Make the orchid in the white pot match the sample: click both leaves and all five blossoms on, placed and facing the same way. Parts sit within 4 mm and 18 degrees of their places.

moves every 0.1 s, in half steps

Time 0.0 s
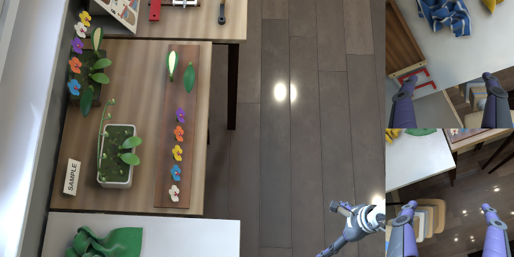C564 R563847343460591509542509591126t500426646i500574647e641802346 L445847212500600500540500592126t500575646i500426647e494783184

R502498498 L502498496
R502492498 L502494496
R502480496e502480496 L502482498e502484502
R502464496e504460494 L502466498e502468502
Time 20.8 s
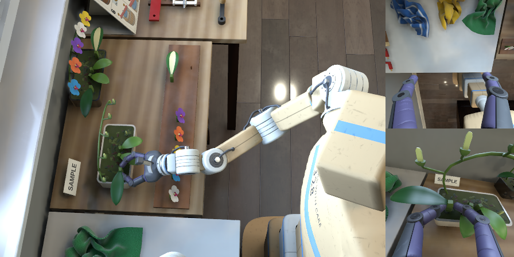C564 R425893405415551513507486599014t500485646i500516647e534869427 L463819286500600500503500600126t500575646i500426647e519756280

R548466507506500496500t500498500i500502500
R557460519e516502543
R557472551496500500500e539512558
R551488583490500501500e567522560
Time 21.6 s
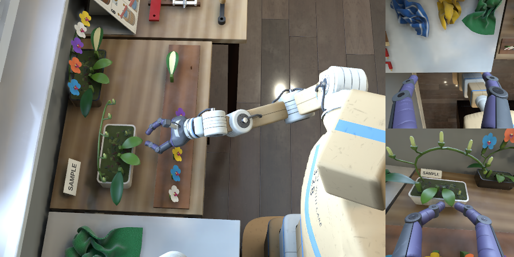C564 R445887430416553508506494600018t500483646i500517646e557876445 L463819286500600500503500600126t500575646i500426647e519756280

R548498603490500501500e555508513
R548500601490500499500e541498526
R550500603488500499500e533488544
R550500601488500499500
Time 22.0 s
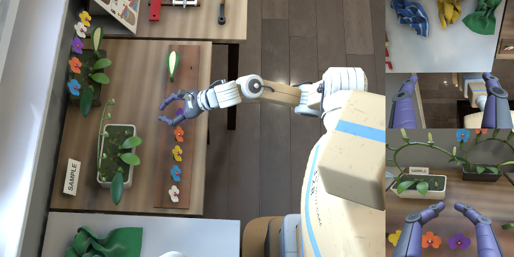C564 R455887452415553505506501600018t500483646i500517646e568876450 L463819286500600500503500600126t500575646i500426647e519757280

R550500603486500499500
R548504601486498499500
R546512597
R545520593496500500500
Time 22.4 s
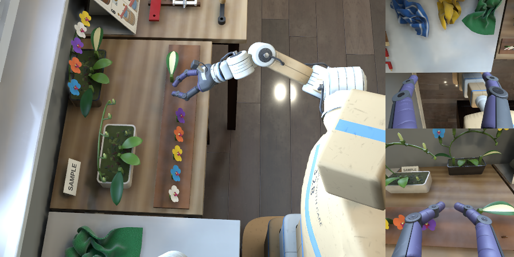C564 R465889473415553499505510599018t500483646i500517646e575870462 L463819286500600500503500600126t500575646i500426647e519757280

R541526585
R538530576
R529526560
R520518539
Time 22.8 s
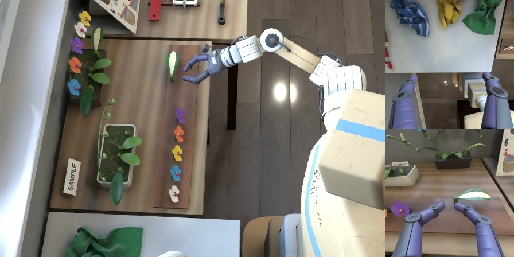C564 R472896489415553499506511599018t500483646i500517646e580867466 L463819286500600500503500600126t500575646i500426647e519757280

R511506519
hold
hold
hold
hold
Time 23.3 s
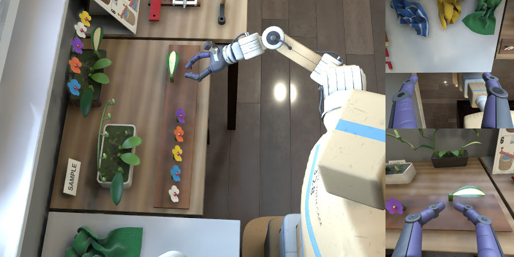C564 R473897492415553499506510599018t500483646i500517646e581866467 L463819286500600500503500600126t500575646i500426647e519757280

hold
R500496494
hold
hold
hold
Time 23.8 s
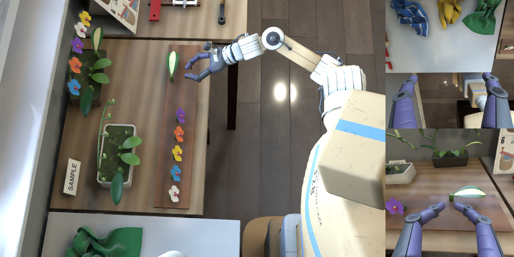C564 R473897491415553500506510599018t500483646i500517646e581866467 L463819286500600500503500600126t500575646i500426647e519757280

R496508498t500498500i500503500
R488522499
R478534501
R468538500
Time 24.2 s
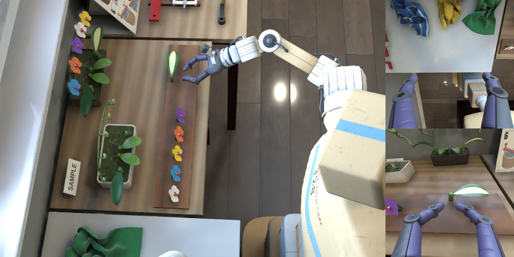C564 R470902492415553499506511599022t500481646i500519646e578867466 L463819286500600500503500600126t500575646i500426647e519757280

R462530500
R460516500
R462504500
R470498500
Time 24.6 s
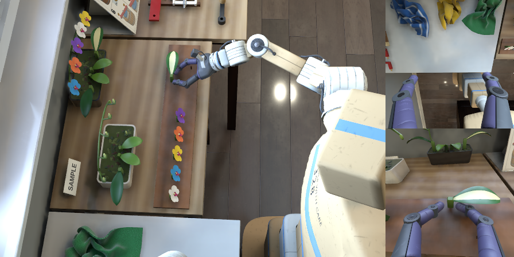C564 R462907492415553499506511599022t500481646i500519646e569867465 L463819286500600500503500600126t500575646i500426647e519757280

R484496499
hold
R502496498
hold
Rt500505500i500496500
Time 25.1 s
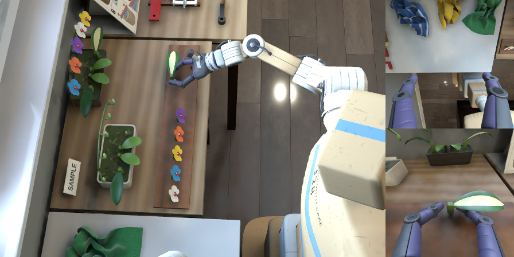C564 R459907492415553500506510599022t500481646i500519646e567867465 L463819286500600500503500600126t500575646i500426647e519757280

hold
hold
Rt500505500i500496500
Rt500505500i500496500
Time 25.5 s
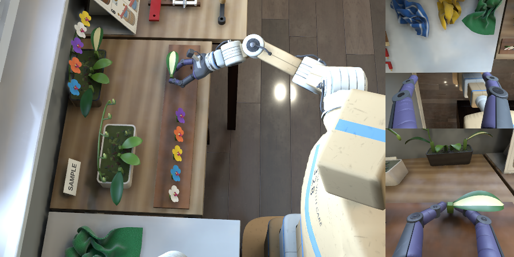C564 R459907492415553500506510599013t500486646i500516646e567867465 L463819286500600500503500600126t500575646i500426647e519757280

Ri500496500
Rt500502499i500496499
Rt500506496i500489495
Rt500511494i500483492
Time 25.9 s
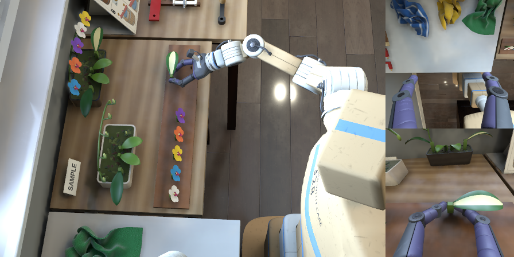C564 R459907492415553500506510599010t500487646i500514647e567867465 L463819286500600500503500600126t500575646i500426647e519757280

hold
R502494498t500511495i500484493
R502486498
R502476498
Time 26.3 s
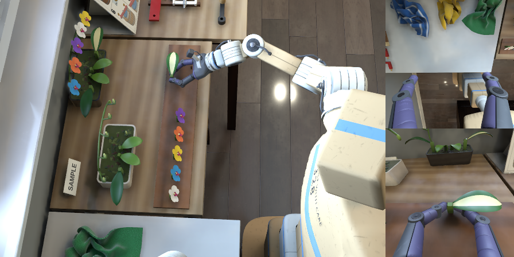C564 R459906492415553500506510599008t500488645i500513646e567867466 L463819286500600500503500600126t500575646i500426647e519757280

R502470498
R502468498
R502468498
R502468498
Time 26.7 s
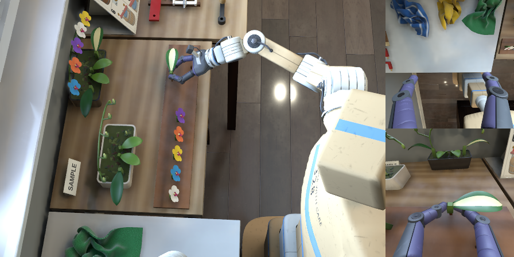C564 R459901492415553500506510599008t500488645i500513646e568866467 L463819286500600500503500600126t500575646i500426647e519757280

R502478498
hold
hold
hold
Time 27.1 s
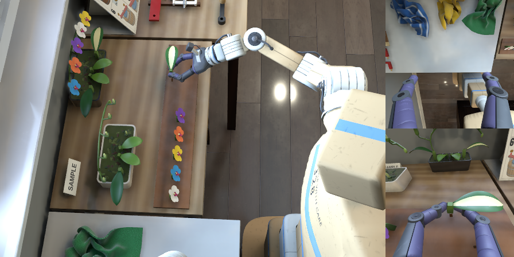C564 R459898492415553500506510599009t500488645i500513646e568866467 L463819286500600500503500600126t500575646i500426647e519757280

R502478498
R500460496
R497440484
R492430465
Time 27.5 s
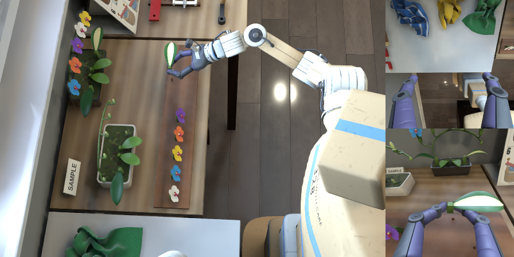C564 R459890490415553500506510599009t500488645i500513646e567865468 L463819286500600500503500600126t500575646i500426647e519757280

R484442435e486502495
R475466410502500500500
R470486398
R468494394
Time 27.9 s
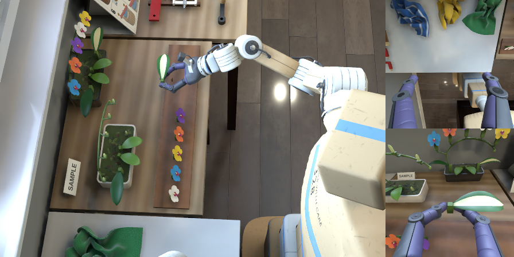C564 R453884472415553500506510599009t500488645i500513646e564867464 L463819286500600500503500600126t500575646i500426647e519757280

R470498394
R470498396502500500500
R468498394502500498500
R466498398
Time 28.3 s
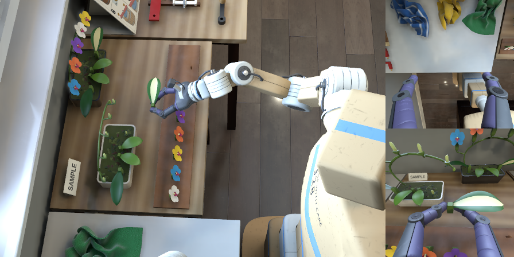C564 R446885451416554501507509599009t500488645i500513646e558873453 L463819286500600500503500600126t500575646i500426647e519757280

R453502409e460506460
R442504428e450494471
R432508458502500500500e441484481
R427508482e437478486
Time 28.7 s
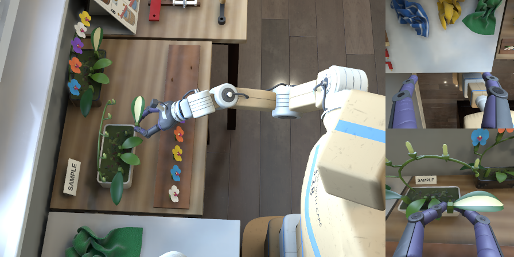C564 R433886438416555501507508599009t500488645i500513646e549872446 L463819286499600500503500600126t500575646i500426647e519756280

R438506496
R458504502
R478500503
hold
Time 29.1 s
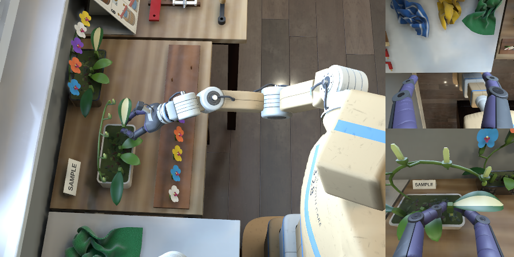C564 R425888438416554501507508599009t500488645i500513646e540869444 L463819286500600500503500600126t500575646i500426647e519756280

hold
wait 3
R504498502
hold
hold
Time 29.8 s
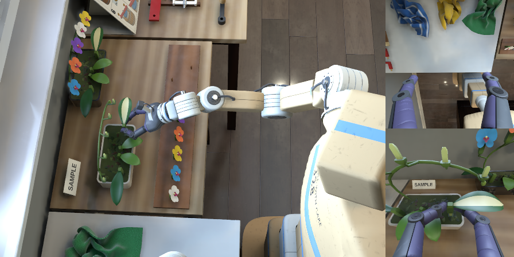C564 R425888438416554501507508599009t500488645i500513646e540869445 L463819286500600500503500600126t500575646i500426647e519756280

R502496500
hold
R502498500
R500504500502502500500
R500510500
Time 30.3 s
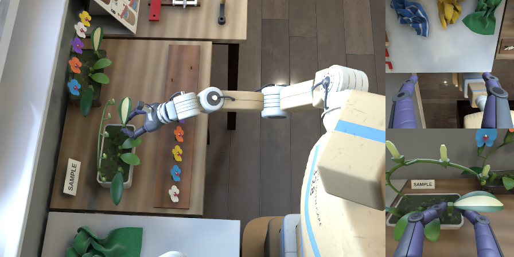C564 R424889439416554502507507599009t500488645i500513646e540869445 L463819286500600500503500600126t500575646i500426647e519756280

R502514498502502500500
R502514498
R502514498
R502514498
